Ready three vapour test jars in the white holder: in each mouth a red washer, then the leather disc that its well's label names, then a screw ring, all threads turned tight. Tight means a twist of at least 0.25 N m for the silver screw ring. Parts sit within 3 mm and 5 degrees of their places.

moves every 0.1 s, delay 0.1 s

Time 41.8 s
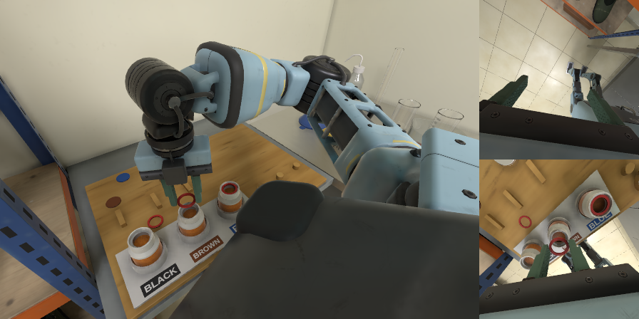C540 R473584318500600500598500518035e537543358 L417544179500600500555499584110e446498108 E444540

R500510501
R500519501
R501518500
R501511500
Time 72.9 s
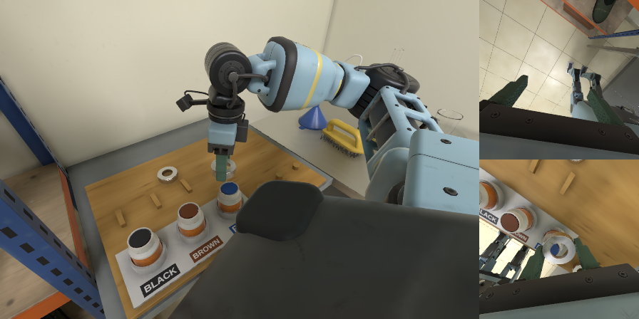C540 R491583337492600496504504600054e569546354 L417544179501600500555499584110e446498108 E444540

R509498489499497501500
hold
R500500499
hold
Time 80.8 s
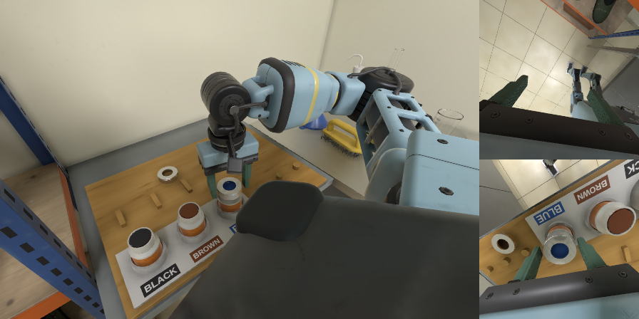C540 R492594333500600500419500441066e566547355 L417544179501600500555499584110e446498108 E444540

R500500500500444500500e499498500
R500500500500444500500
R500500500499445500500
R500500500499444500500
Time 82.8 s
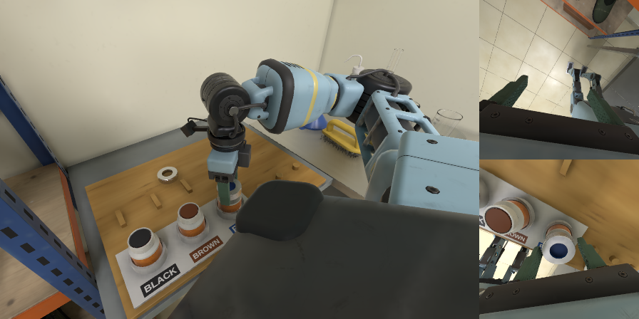C540 R492594334500600500506500600066e566548355 L417545179501600500555499584110e446498108 E444540

R500500500500497500500
hold
hold
R500500500500501500478
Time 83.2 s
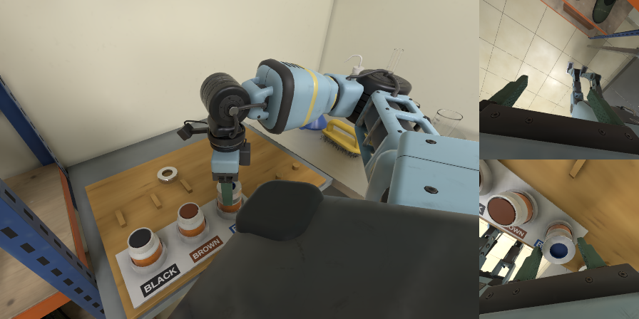C540 R492594334500600500504500600066e566548355 L417545179501600500555499584110e446498108 E444540

hold
R500500500500500500500
hold
hold
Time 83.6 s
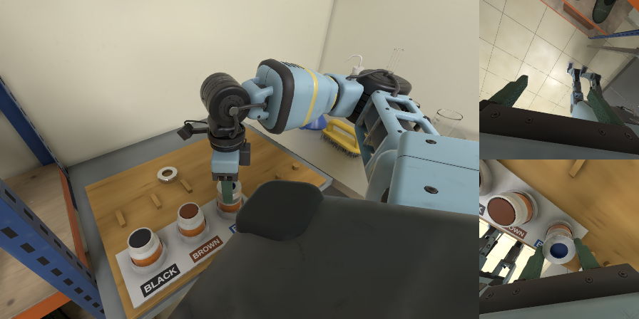C540 R492594334500600500504500600054e566548355 L417545179500600500555499584110e446498108 E444540

R500502500
R500504500500504500500
R500504501500522500500
R500504501500542500500
R500504501500552500500e501498500
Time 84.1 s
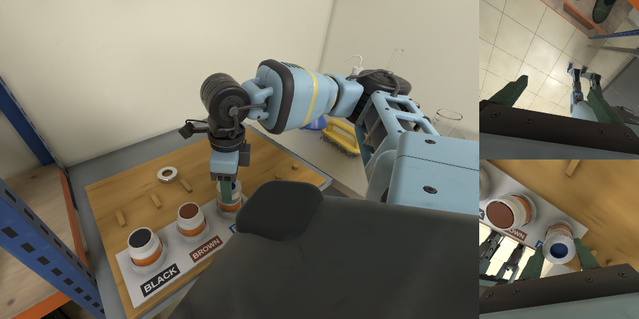C540 R492594334500600500534500594054e566549355 L417545179500600500555499584110e446498108 E444540

R500504501501553500500e501497500
R500504501501553500500
R500504501500554499500
R501504501500554499500
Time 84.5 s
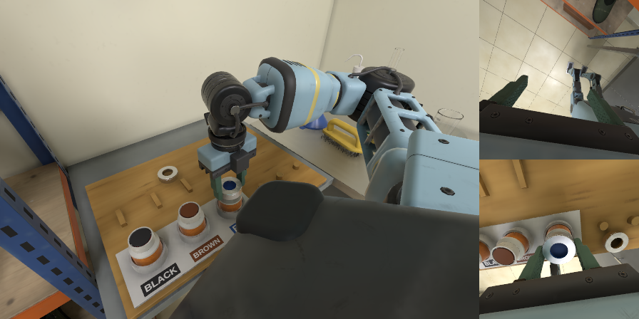C540 R492594334499600500586501551054e567547355 L417544179500600501555499584110e446498108 E444540

R501504501501554499500
R501504501501554499500
R501504501500554499500
R501504501500554499500e499498500
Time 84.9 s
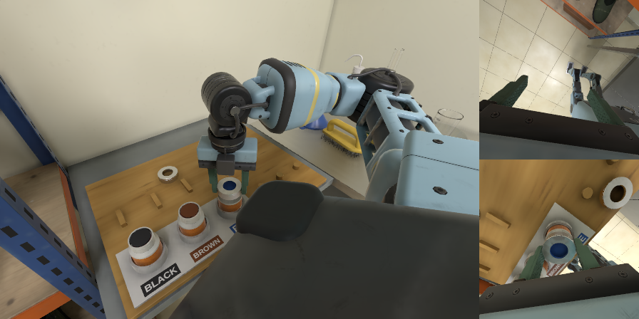C540 R492594334499600500597501474054e567548355 L417544179501600500555499584110e446498108 E444540

R501504501500554499500e500497500
R501504501500554499500
R501504501500553499500
R501504501500553499500
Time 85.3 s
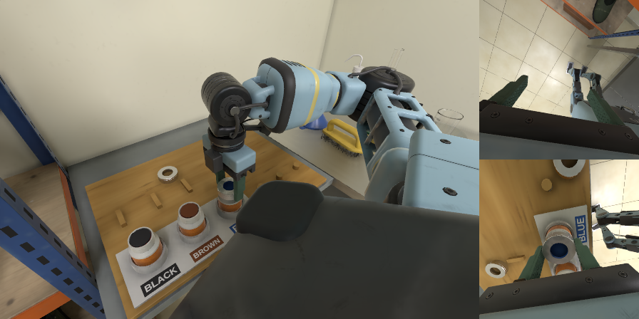C540 R492594334499600500541500409054e567547355 L418544179501600500555499584110e446498108 E444540

R502504500500554499500
R502504500500554499500
R501504500500553499500
R501504500500554499500e499498500
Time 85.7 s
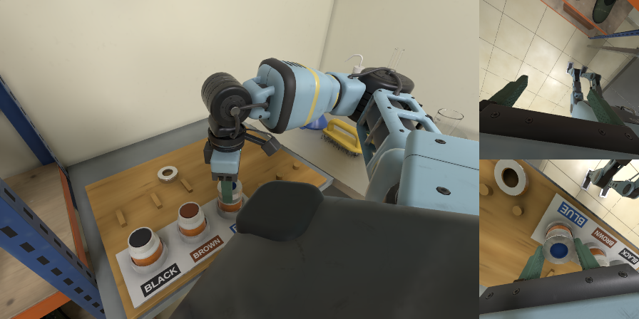C540 R492594334500600500464500407054e567548355 L418544179501600500555499584110e446498108 E444540

R501504500500554499500
R501504500500554499500
R501504500500554499500
R501504500500554500500
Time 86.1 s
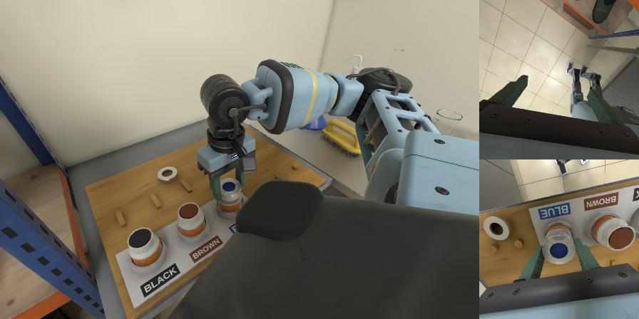C540 R492594334500600500413500451054e566548355 L417545179501600500555499584110e446498108 E444540

R501504500500554499500
R501504500500553499500
R501503500500553499500e502498501
R501502500500554499500
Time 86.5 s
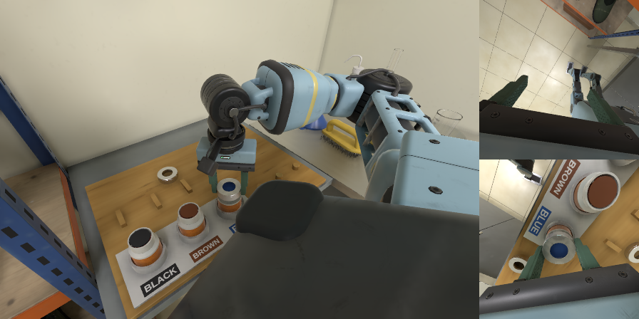C540 R492594334500600500407500537054e567547355 L417544179500600500555499584110e446498108 E444540

R501501500500551499512
R501501500500532499500
R500501500
R499500499500502500500
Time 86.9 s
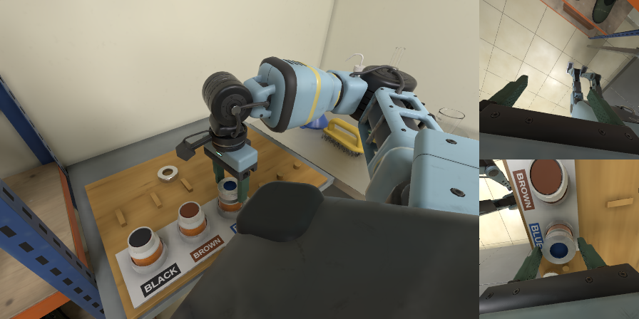C540 R493594333500600500435500576066e567546355 L418543179500600500555499584110e447498108 E444540

R500500499500497500500
R500499500500478500500
R500498501500459500500
R500498500500450500500
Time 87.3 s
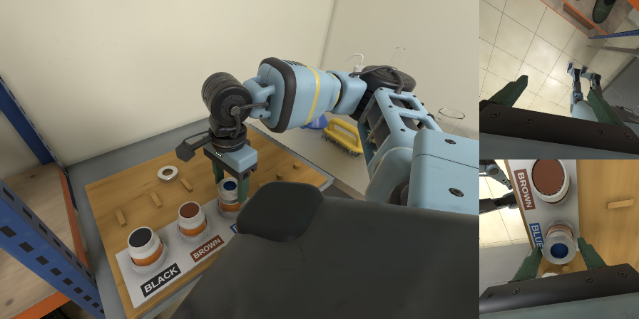C540 R493593333500600500420500560066e567547355 L418543179500600500555499584110e447498108 E444540

R500498500499448500500
R500498500499448500500e501497500
R500498500500449500500
R500498500500449501500
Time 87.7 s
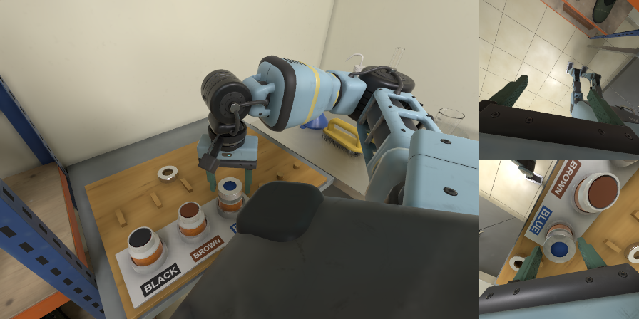C540 R493593334500600500402500479066e567546355 L418544179500600500555499584110e447498108 E444540

R500498500499448500500
R500498500499448500500
R500498500500449500500
R500498500500449501500
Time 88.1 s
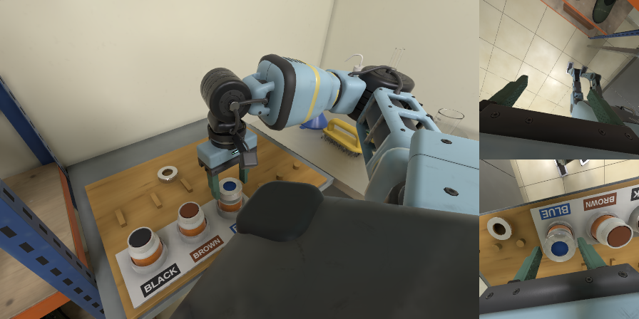C540 R493592333500600500437500422066e566547355 L418544179501600500555499584110e447498108 E444540

R500498500500449501500e500497499
R500498500500448500500
R500497500500450500500
R500496500499464500500
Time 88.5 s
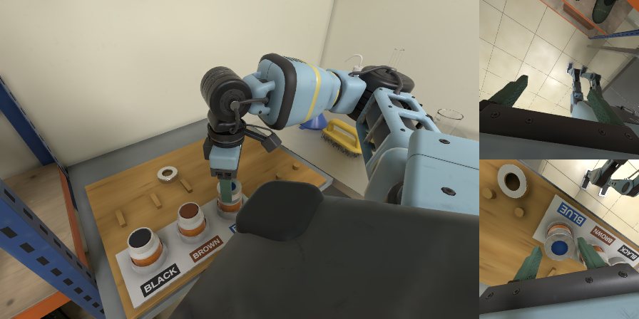C540 R492591334500600500509500400066e566547355 L417544179500600500555499584110e446498108 E444540

R500493500499478500500
R500495500500489500500
hold
hold
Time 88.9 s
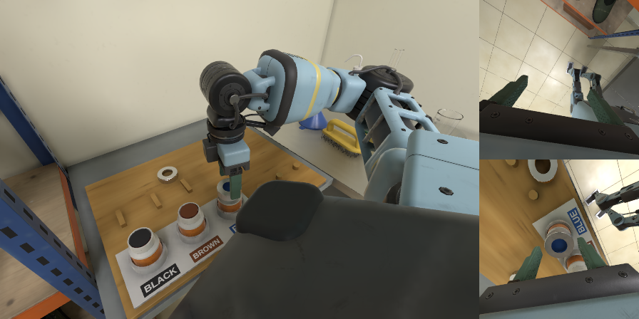C540 R492589334500600500538500407066e566547355 L417544179501600500555499584110e446498108 E444540

R500500500500501500474
R499501500
R499502500
R500504500
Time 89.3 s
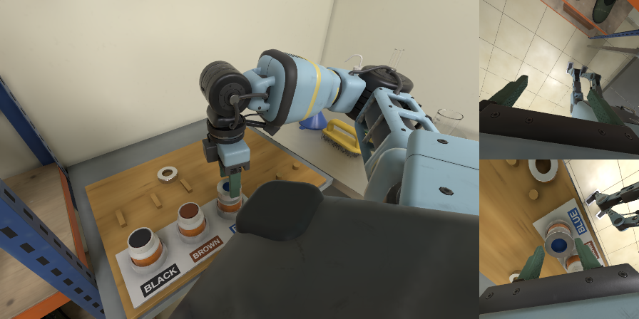C540 R492590334500600500537500407042e566547355 L417544179500600500555499584110e446498108 E444540

R500510500
R500515500500504500500
R500516500500523499500
R500516500499543499500
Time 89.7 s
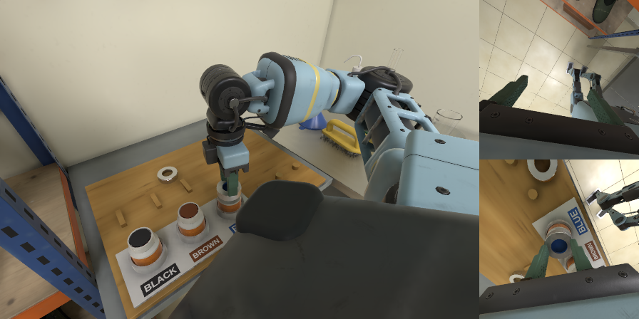C540 R492591334499600501524501403040e565547356 L417545179500600501555499584110e446498109 E444540

R500516500499554499500e502501500
R500516500500556499500
R500516500500557499500
R500516500500557500500
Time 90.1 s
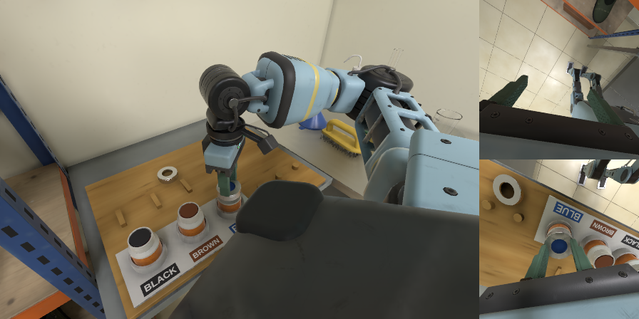C540 R492591334500600501456501410040e565547356 L417545179501600501555499584110e446498109 E444540

R500516500499556500500
R500516500499556499500
R500516500499557499500
R500516500500556499500e501500500
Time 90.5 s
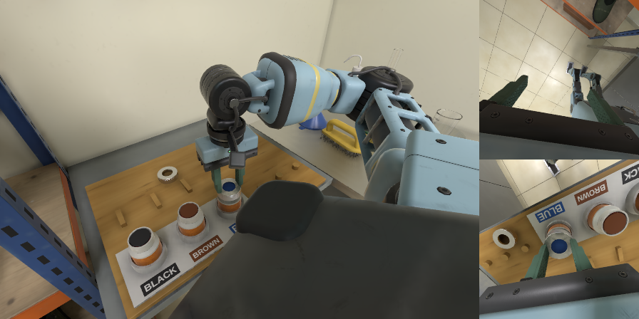C540 R492591334499600501401500483040e566547356 L417545179501600501555499584110e446498109 E444540

R500516500500556499500
R500516500499557499500
R500517501499556499500
R499501502500486500500
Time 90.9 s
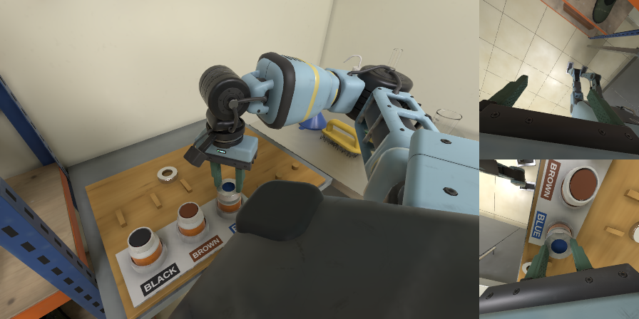C540 R492591334499600500420499560040e566547356 L417545179500600501555499584110e446498109 E444540

hold
hold
hold
hold
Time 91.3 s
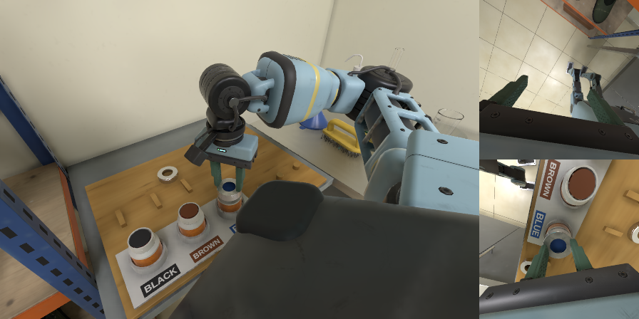C540 R492591334499600501405499531040e566547355 L417544179500600500555499584110e446498108 E444540

R504493500500499500500
R508485503500496500500
R520485507500491500500
R532491510500486499530
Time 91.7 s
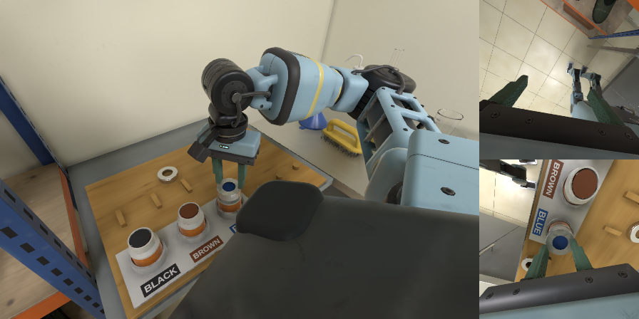C540 R494587335499600501404499527040e570546354 L417544179500600500555499584110e446498108 E444540

R538498512500483499500
R539505513499482500500
R537512512499483500500
R534519511500483499500
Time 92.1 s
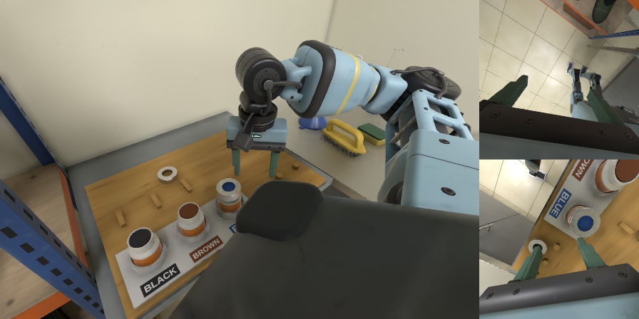C540 R512588341499600500400499499070e589545344 L417544179500600501555499584110e446498108 E444540

R531524510500483499500e532501476
R527526509500484500500e528504477
R521523507500487500500e520501482
R515518505500491500500
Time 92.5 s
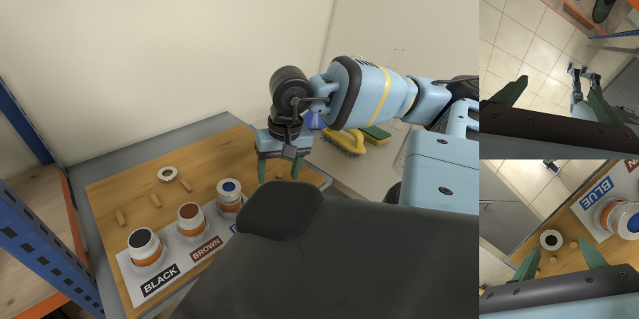C540 R523597344500600500402500478070e600546335 L417544179500600501555499584110e446498108 E444540

R508510503
hold
hold
R500500500
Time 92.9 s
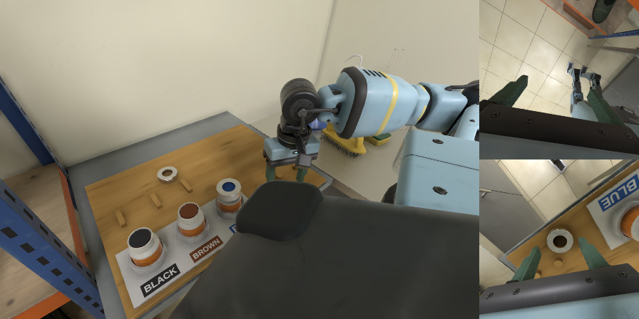C540 R526600346500600500404500473070e602545333 L417545179500600500555499584110e446498108 E444540

R500502500
R499510501
R499519502500500499500
R499522502
R500519501
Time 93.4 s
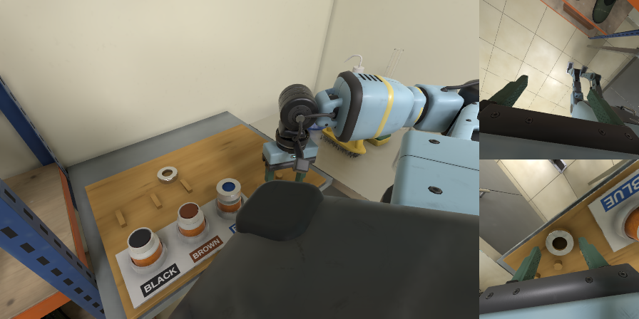C540 R525606346501600500404501473070e601545334 L417545179500600500555499584110e446498108 E444540

R500512500
R500506500
R500502500
hold
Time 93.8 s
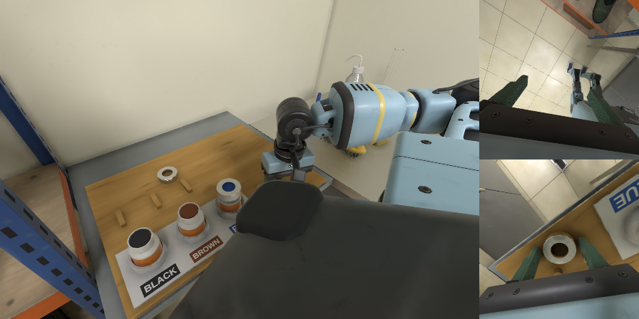C540 R525610346501600500404500473070e601545335 L417545179500600500555499584110e446498108 E444540

R500500500500500500474
hold
hold
hold
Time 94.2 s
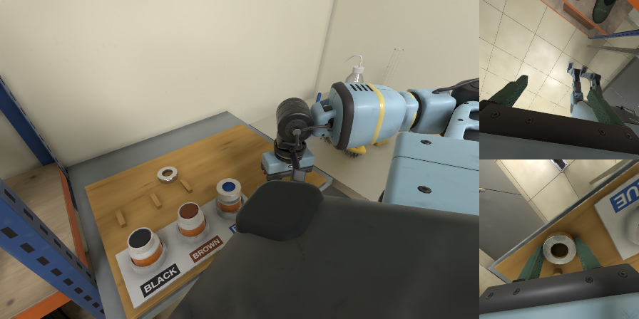C540 R525610346501600500404500473054e601545335 L417545179500600500555499584110e446498108 E444540

hold
hold
R500490500500499500500
R499479499500498500500
R494470496500493501500
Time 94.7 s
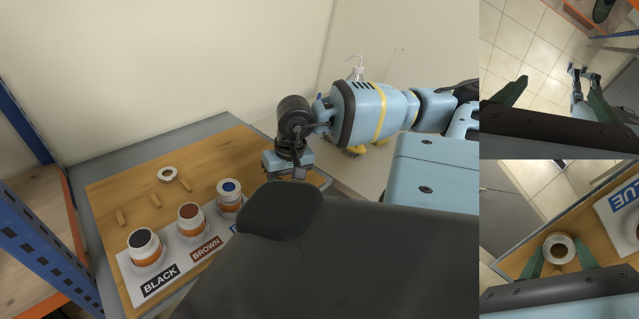C540 R525606346500600500404500471054e601545334 L417545179500600500555499584110e446498108 E444540

R487467493500487502500e494503506
R480468490500484502500e487505513
R474470487500483502500
R470473485500483502500
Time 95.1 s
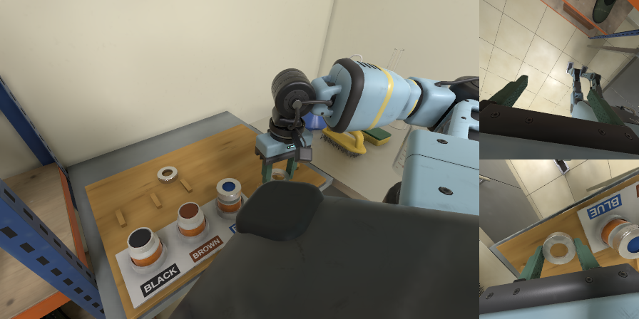C540 R517592342498600500413498451054e596546339 L417544179500600500555499584110e446498108 E444540

R468477484500483502500
R466482482500482502500
R465488481500483502500
R463494481500483502500
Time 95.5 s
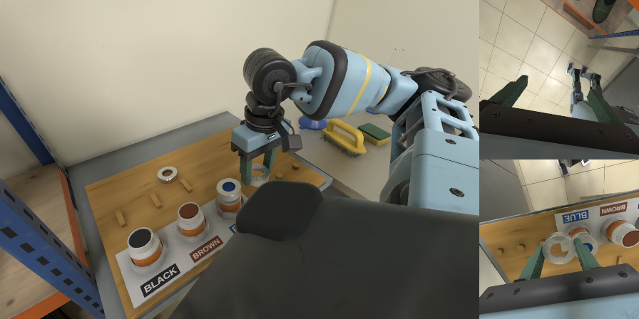C540 R501584333495600500431496428054e580545349 L417544179500600500555499584110e446498108 E444540

R462497481500483502500
R462499481501483502500
R462499480501483502500e454495513
R462499480501483502500
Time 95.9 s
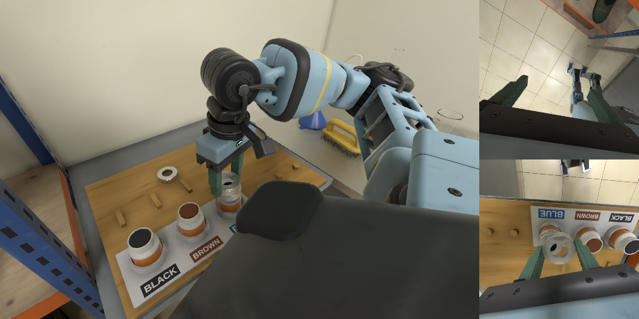C540 R487583325493600499449496414054e560545356 L417544179500600500555500584110e446498108 E444540

R464499481501484503500
R471500485500489502500
R480500489500494501500
R489500494
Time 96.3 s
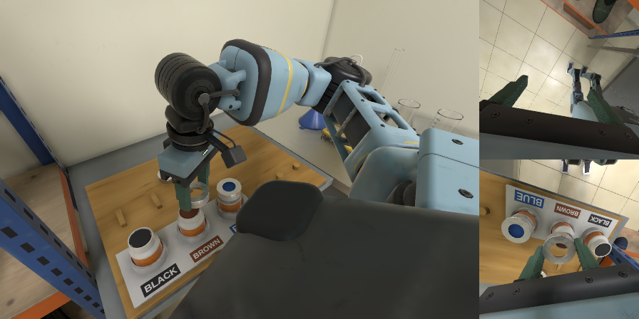C540 R474583318491600499465496406054e545544358 L417544179500600500555499584110e446498108 E444540

hold
hold
hold
hold
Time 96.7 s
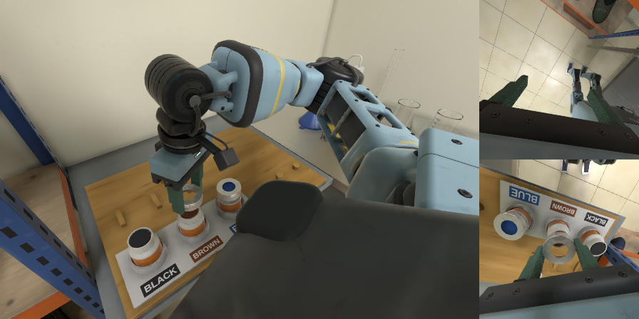C540 R474583318490600499465496406054e544544358 L417544179500600500555499584110e446498108 E444540

R499511500500499500500
R499521500
R500520500500500500500
R500512500
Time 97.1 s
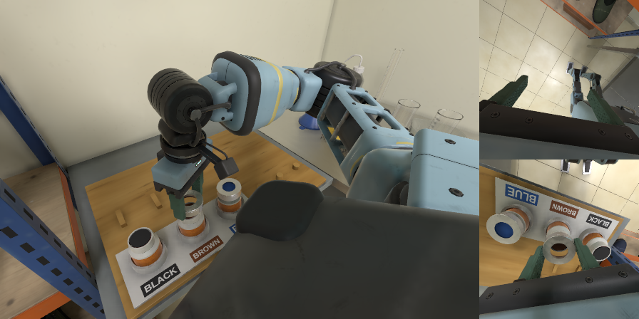C540 R473589318490600499466495406054e544547358 L417544179501600500555499584110e446498108 E444540

R499506500
R499503500
R498501500
R498501500
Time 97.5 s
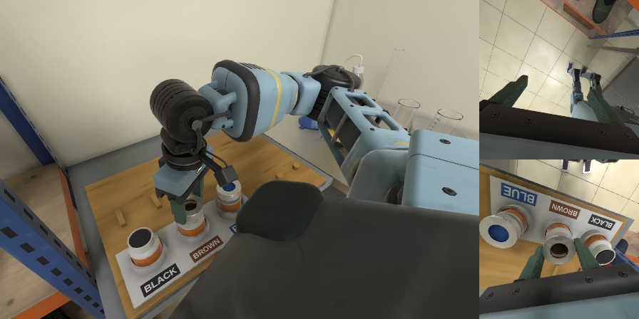C540 R473591318490600499466495406054e544547358 L417544179500600500555499584110e446498108 E444540

R499501500500500498500
R500502499501500497500
R500501500501500495500
R500501500501500495500
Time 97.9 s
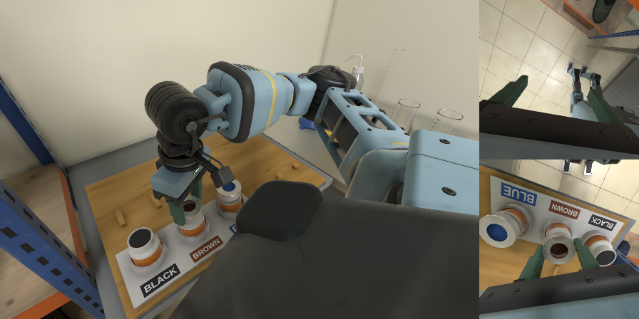C540 R473592318495600500465498406054e541547358 L417544179500600500555499584110e446498108 E444540

R500501500500500495500
R501500500500500496500
hold
hold
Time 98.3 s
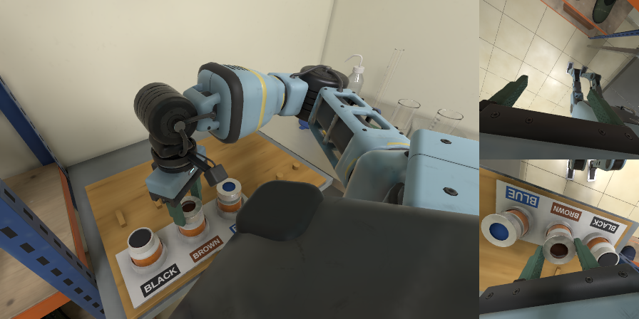C540 R473592318500600500465500406054e538547358 L417544179500600500555499584110e446498108 E444540

hold
R500500500500500500512
hold
hold
hold
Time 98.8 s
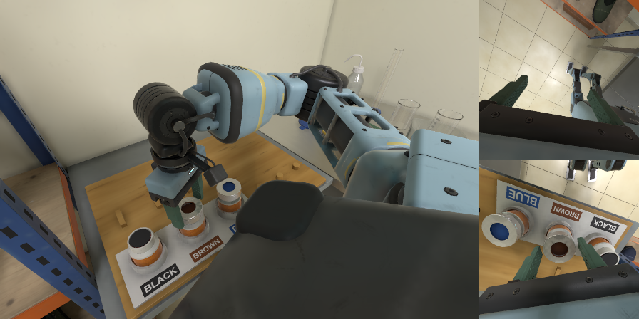C540 R473592318500600500465500406066e538547358 L417544179500600500555499584110e446498108 E444540

R500500500500488500500
R500501500500466500500
R499501500500450500500e499499500
R500501500500446500500
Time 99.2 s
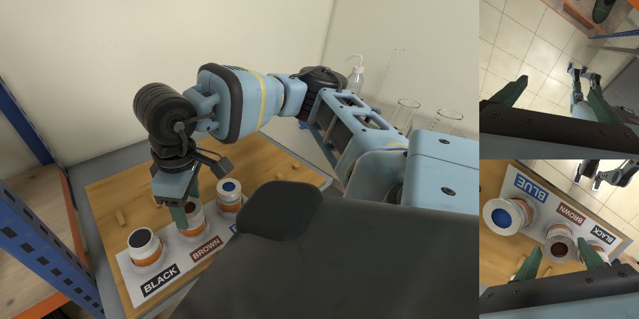C540 R473592318500600500508500400066e538548358 L417544179500600500555499584110e446498108 E444540

R500500500499445500500
R500500500499445500500
R500501500500445500500e500500500
R500501500500445500500
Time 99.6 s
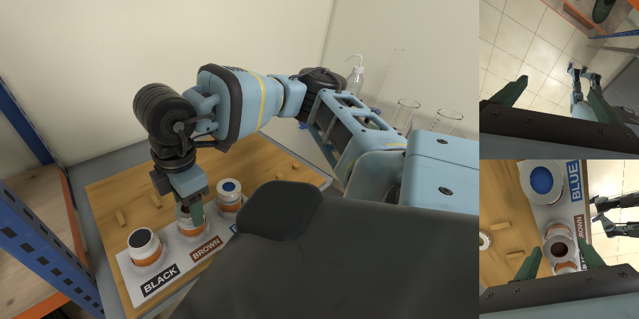C540 R473592318500600500578500438066e538548358 L417544179500600500555499584110e446498108 E444540

R500500500499446500500
R500501500499445500500
R500500501500445500500e500500500
R500500500500445500500
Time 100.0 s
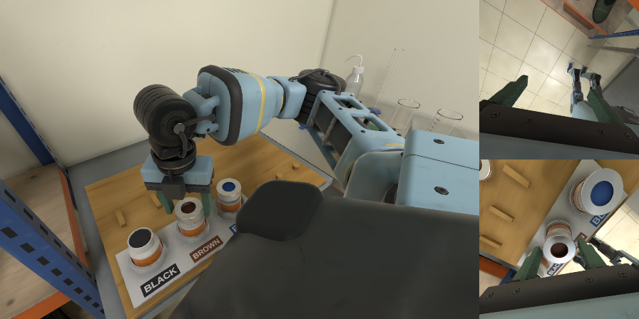C540 R473593318500600500599500515066e538549358 L417545179501600500555499584110e446498108 E444540

R500500500499445500500
R500501500499445500500
R500501500500445500500e500499500
R500500500500445500500
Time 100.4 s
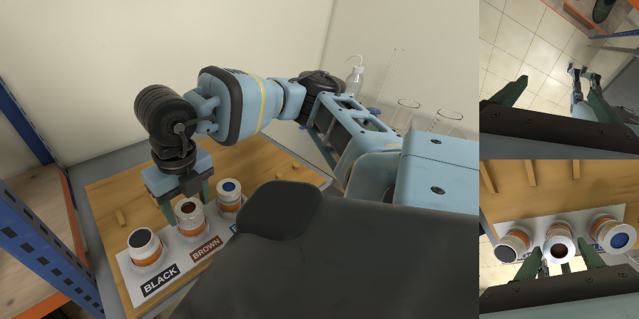C540 R472593318500600500548500588066e538550358 L417545179500600500555499584110e446498108 E444540

R500500500500445500500
R500501500500445500500
R500500500500453500500
R500500500500468500500e500498500
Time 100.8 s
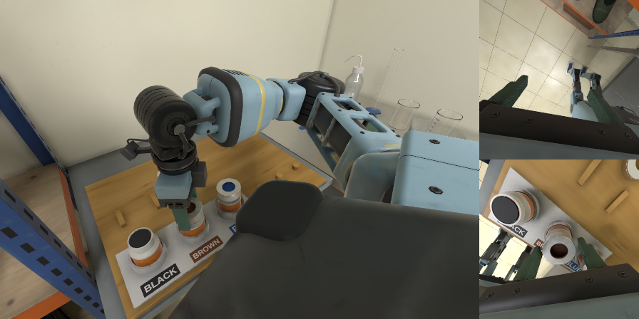C540 R472593318500600500483500599066e538551358 L417545179501600500555499584110e446498108 E444540

R500501500500484500500
R500500500500494500500
hold
hold
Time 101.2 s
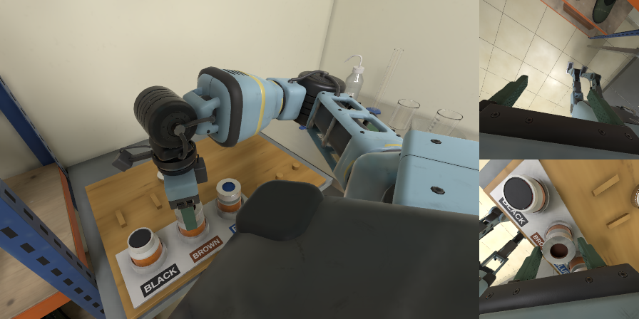C540 R472593318500600500468500595066e538550358 L417545179500600500555499584110e446498108 E444540

R500500500500500500478
hold
hold
hold
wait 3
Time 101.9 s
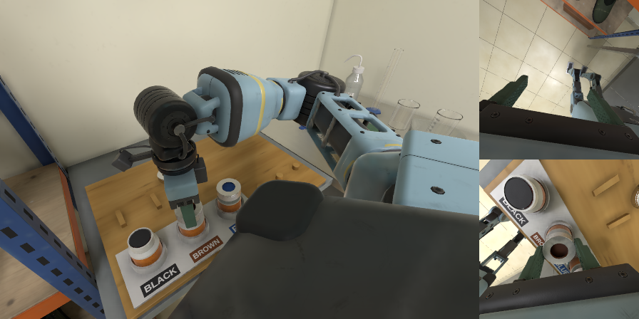C540 R473593318500600500469500595054e538550358 L417545179500600500555499584110e446498108 E444540

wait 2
R500502500
R500504500500504500500
R500504500500522500500
R500505500500542500500
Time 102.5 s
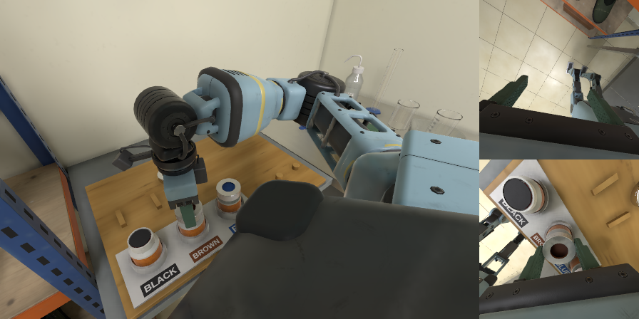C540 R472593318500600501490499599054e537550358 L417545179500600500555499584110e446498108 E444540

R500505500500551500500
R500505500500553500500e501499500
R500505500500554500500e501498500
R500505500500554500500
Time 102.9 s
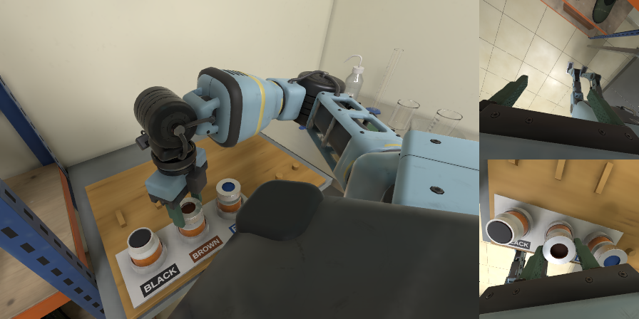C540 R472593318500600500563500577054e538550359 L417545179501600500555499584110e446498108 E444540

R500505500500554500500
R500505500500554500500
R500505500500554500500e500499500
R500505500500554500500e500498500
